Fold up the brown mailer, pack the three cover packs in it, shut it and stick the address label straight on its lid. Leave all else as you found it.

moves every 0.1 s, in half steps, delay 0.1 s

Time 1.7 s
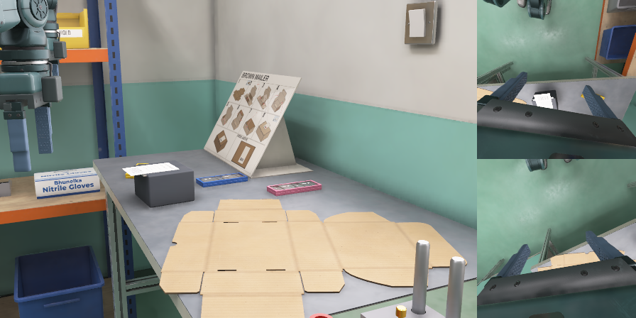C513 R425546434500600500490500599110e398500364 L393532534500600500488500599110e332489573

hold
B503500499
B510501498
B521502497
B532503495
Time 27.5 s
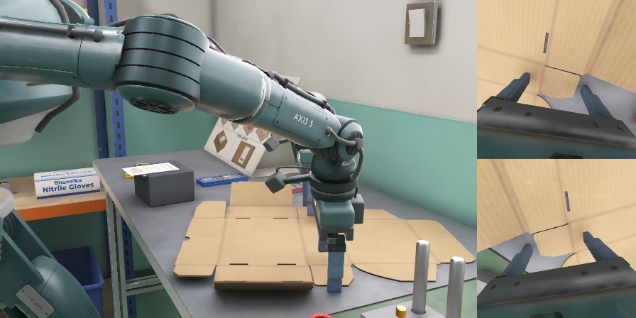C513 R535591433501599514503486599099e483509379 L538590508500599487503513599099e476511549

R500510500 L500512500497500501500
hold
R502506505 L499506497
R501502510 L501502494
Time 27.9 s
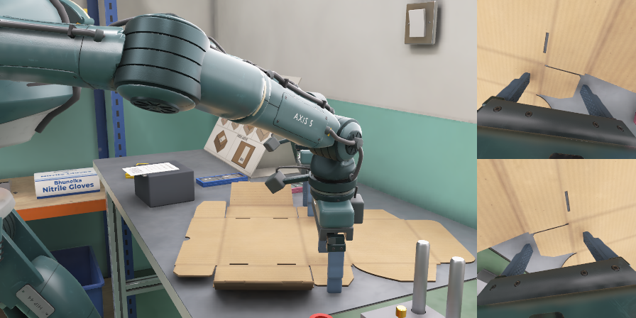C513 R535592433501599513503487599099e483509379 L538590508500599488503512599099e476511549

R502502517 L500502488
R501502519 L501502482
R501502519 L500502479
R499500518503498499495 L501500482497500501495
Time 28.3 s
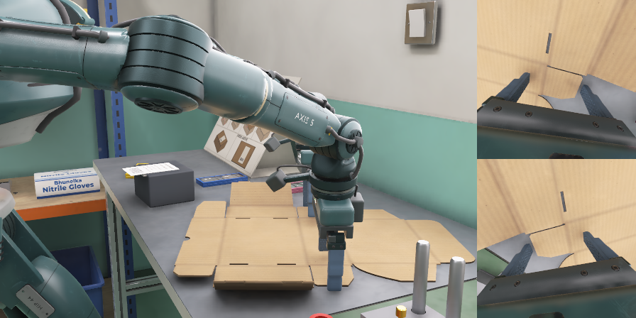C513 R535592435501599513503487599100e483509381 L538590506500599487503513599100e477511548

R499492513502498501500 L500492488498500499500
R499482513502500501492 L500482488498500499492
R498474515503500499500 L500474488
R497474519503498499493 L499474481497502501493
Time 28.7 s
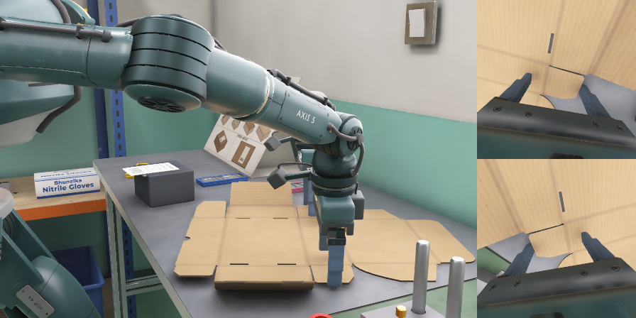C513 R535590435500599511503489599092e483508382 L538589506500599489502511599092e477511548

R498476520 L499476481498502499500
R497478526504498500493 L499478477498502499493
R497480526503500499500 L498480474
R497482530504498500492 L499484470497502501493
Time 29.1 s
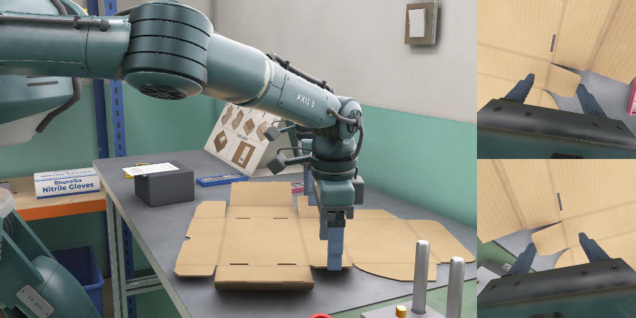C513 R536585436501600508503492600083e484505382 L538583506500600492502508600082e477507548

R497486530503498502500 L499488470
R498492533 L500492468496502500500
R497502526 L498500474
R497508519506500501500 L499508481495502502500
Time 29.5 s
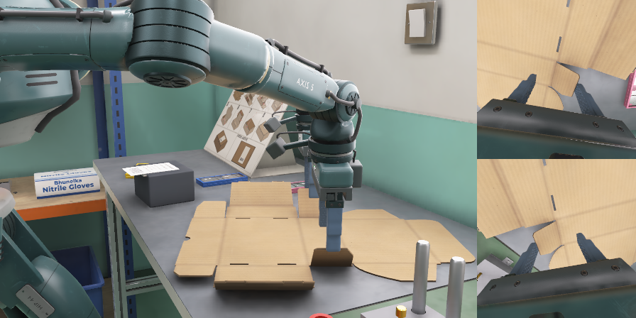C513 R536580439501600506503494600076e484503385 L538578503501600494502506600077e478505546

hold
L500512488
R497512514509498500492e501500498 L499510486490500501492
R497504526520498502500 L498504474478500502500
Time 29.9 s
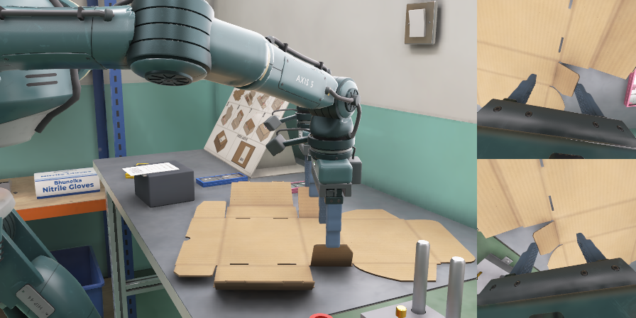C513 R536579440501600506503494600076e484502386 L538578502500600495502505600077e478505546

R497498542534498501486 L499500461468502500482
R497506546537500500500 L499510456463502500500e490518517
R499522543534500501486 L499524456464502503485e491526511
R498534536530500503500 L500536463469502503500
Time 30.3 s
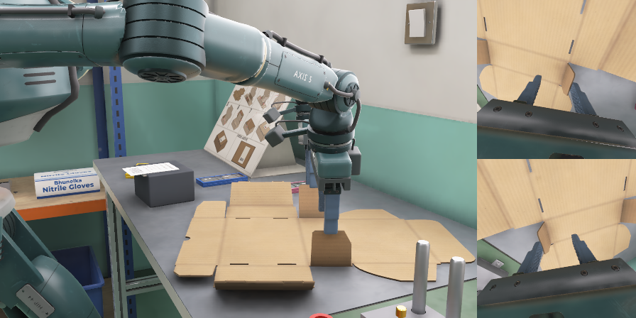C513 R536575445503598521503479598058e484502382 L537573497501598479502521598058e477505548

R500544530526500503488 L499546472474500502489
R499556522519500503500 L499556481481500501500
R501542528516500500500 L502538471484500500500
R499530527510500499500 L498530471489500499500
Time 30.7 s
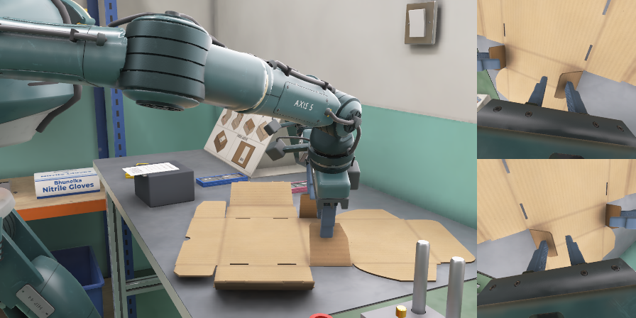C513 R536582451501593538503462593036e483510380 L537580490499593462502538593036e476512549

R501536523 L497536476
R501528514502500501500 L501528487
R501506503 L501506498
R499468493 L501468507
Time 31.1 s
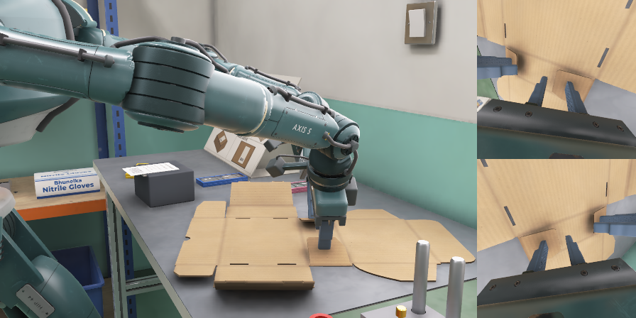C513 R536588456501591542503458591035e483515384 L537586485499591458502542591036e477516546

R499440486 L501440514
R500452488 L500452512
L500482504
R500500500
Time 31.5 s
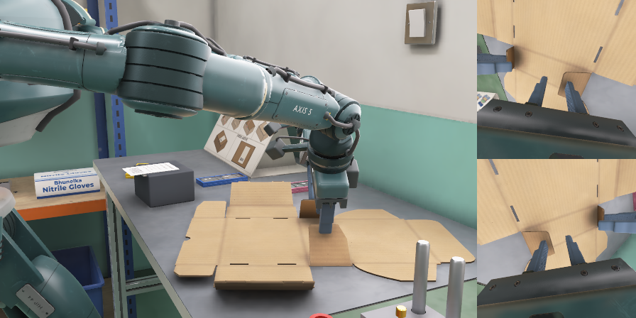C513 R536579454502591542503458591036e483510380 L537578487500591458503542591036e476512549

hold
hold
R494468478500500500503e497472476 L493470521
R480440457498500499512 L482442545502500501511e481460542
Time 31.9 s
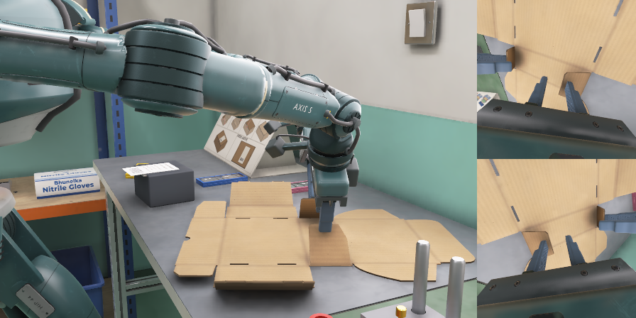C513 R536579454501591542503458591036e483510380 L537577487499591458503542591036e476512549

R453444449494500499500 L456442554507500499500
R428472453490498501510 L430468548511500501517
R414494461490500501500 L417492543511500501500
R409504466488500500510e473470446 L412504538509500500510
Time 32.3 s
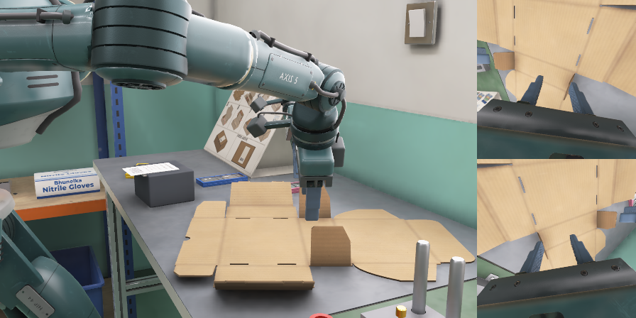C513 R526569445502592538502462592056e479501367 L528568497499593462502538593056e469505561

R406510468487500502500e476472457 L409510536512500500500
R406510468489500503509e476476461 L409510536512500500510
R406514468490500501500 L410512535511502501500
R410516468488500500500 L410514535511502501500
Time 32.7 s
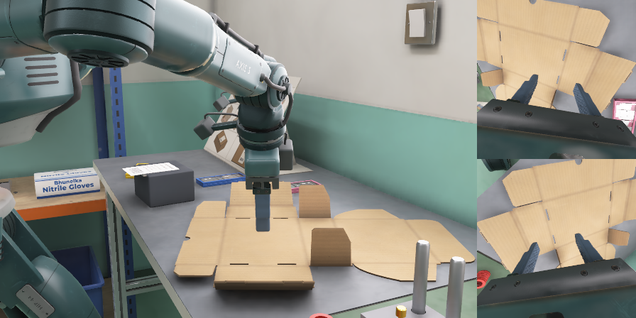C513 R507570438501595531503469595075e473496357 L509569505500595470502530595075e457502573

R414530473487498502500 L415528530511500501500
R423548478489498503500 L425548524511500501500
R441572488492500502500e505524503 L441572515508500502500
R460582494e512534516 L460582505
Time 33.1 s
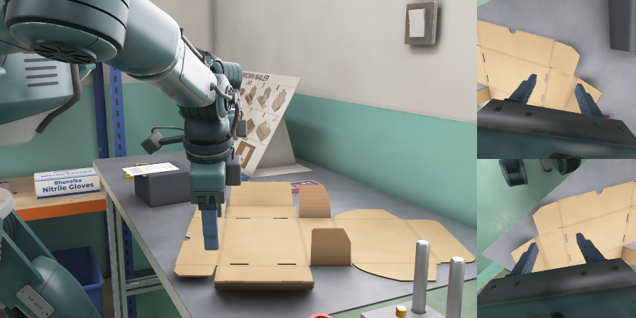C513 R488577432501597523502477597075e470496352 L491575512500597477503523597075e446503581

R479568500497500501500 L478568502502500501500
R493544501 L494542499
R499520506 L499520493
R500506512 L500506488
